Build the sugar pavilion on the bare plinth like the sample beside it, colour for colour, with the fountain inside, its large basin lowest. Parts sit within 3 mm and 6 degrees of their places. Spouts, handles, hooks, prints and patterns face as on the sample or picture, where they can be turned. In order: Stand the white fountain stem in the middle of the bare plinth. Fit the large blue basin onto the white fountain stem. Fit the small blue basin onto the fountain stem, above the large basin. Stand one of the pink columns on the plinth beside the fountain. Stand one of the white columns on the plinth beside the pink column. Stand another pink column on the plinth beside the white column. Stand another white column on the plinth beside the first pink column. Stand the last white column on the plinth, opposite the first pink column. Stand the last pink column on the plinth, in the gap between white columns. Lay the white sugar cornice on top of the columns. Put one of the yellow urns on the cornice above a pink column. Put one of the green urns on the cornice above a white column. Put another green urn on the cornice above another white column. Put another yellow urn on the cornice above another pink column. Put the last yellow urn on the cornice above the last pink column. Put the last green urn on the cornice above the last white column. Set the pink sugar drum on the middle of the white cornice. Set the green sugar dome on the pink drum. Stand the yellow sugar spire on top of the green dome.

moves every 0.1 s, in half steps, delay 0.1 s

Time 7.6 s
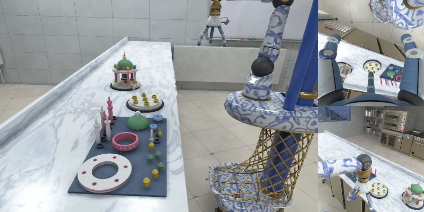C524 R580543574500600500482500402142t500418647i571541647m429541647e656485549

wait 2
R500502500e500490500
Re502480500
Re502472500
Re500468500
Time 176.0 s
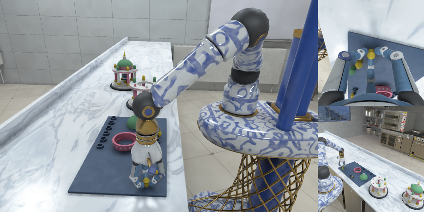C524 R493620377501600500406501533015t500485647i514509647m487507647e557509394

Rt500501499i498499499m502499499
Rt500504498i494497497m506497497
Rt500505497i493496496m507496495
Rm507496496
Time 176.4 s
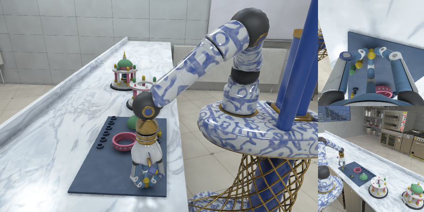C524 R493620377501600500406501533013t500486647i513508647m488507647e557509394

Rt500504498i496497497m505497497
Ri496497498
Rm505497498
hold
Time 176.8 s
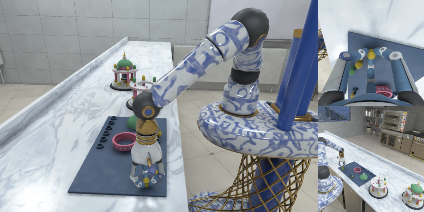C524 R493620377501600500406501533013t500486647i514508647m488507647e557509394

hold
R500488500
R499472504
R502450516
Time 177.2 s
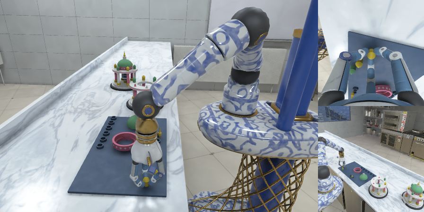C524 R493617378500600500406500533013t500486647i514508647m488507647e558508395

R503436535
R503440563e516452532
R504456587i494497497e511452538
R504470602t500505498m506496497e502454545
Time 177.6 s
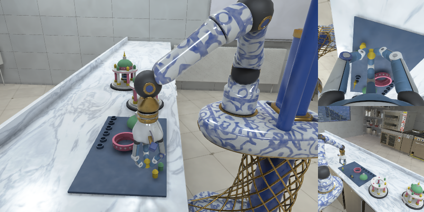C524 R494606390500600499406500533013t500486647i513508647m488507647e561497402

R503476607e498458546
R505480608e496464546
R506480606e495466548
R505480608e493468548
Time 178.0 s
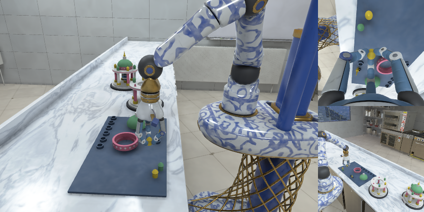C524 R495601412500600499406500533013t500486647i513508647m488507647e560489413

R505480608e493472548
R506480606e493476548
R504480605e492478547
R503480607e490480545
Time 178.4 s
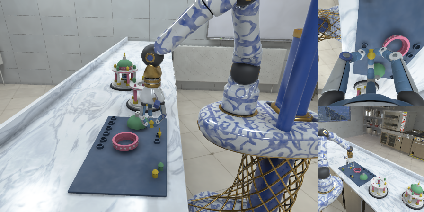C524 R496597435500600499406500533013t500486647i513508647m488507647e559483423

R505480608e490484545
R505480608e490486543
R506480606e488490543
R503480607e486492541
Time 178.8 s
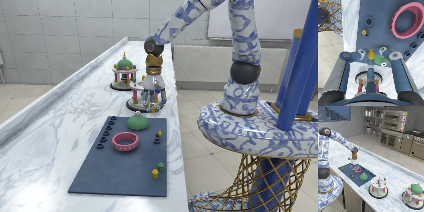C524 R497593458500600499405500533013t500486647i513508647m488507647e557479433

R504480605500502500500e485496538
R506480606
R506480606
R506480606
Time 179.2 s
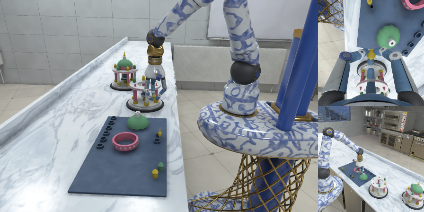C524 R498588480500600498406500533013t500486647i513508647m488507647e553479442

R504480605
R504480605
R504480605e465514536
R505480608
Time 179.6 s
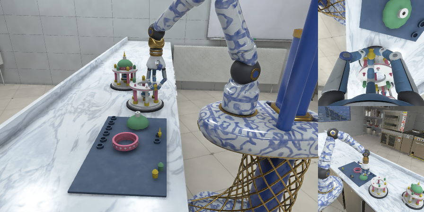C524 R499584503500600498406500533013t500486647i513508647m488507647e547480451

R506480606
R505482600502500500500
R504488589
R503508567
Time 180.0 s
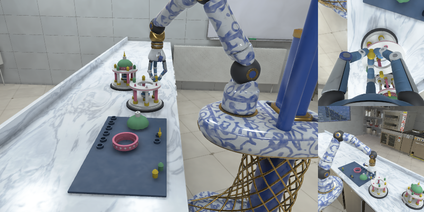C524 R501581524500600499406501533013t500486647i513508647m488507647e540484461

R502524545
R501528520
R501522506
hold
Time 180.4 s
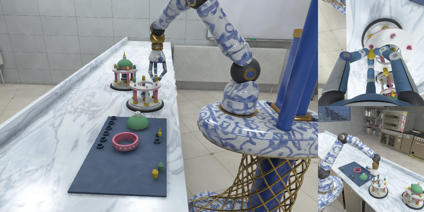C524 R501586530500600499406500533013t500486647i513508647m488507647e536487466

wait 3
R500500500
hold
hold
R500500500500500498500i495496498
R500502498501500496500
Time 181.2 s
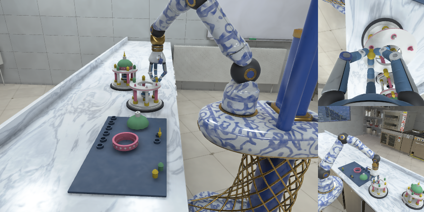C524 R501586530500600499406501533013t500486647i513508647m488507647e536488465

R498504498501500494500e487510490
R498504498503500494500
R498504498503500496500
R500506500
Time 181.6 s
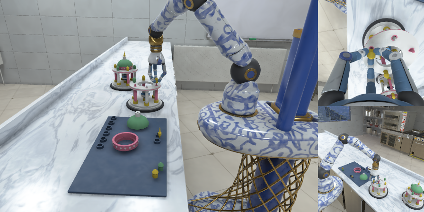C524 R501587530504600501406503534013t500486647i513508647m488507647e533489464

R502508502
R502508500
R500508500
R500508500
